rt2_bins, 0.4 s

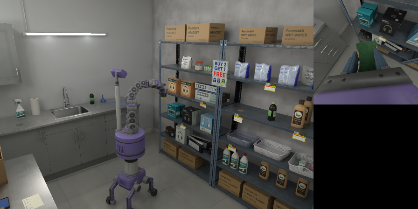R 569 -95 1262, 68 26 -69, 35 -94 0, 46. Base. Camera -1777 -1605 2003, 79 54 -30, 57 -82 0

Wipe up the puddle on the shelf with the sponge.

0 128 128 128 128 128 128 133 100 57 89
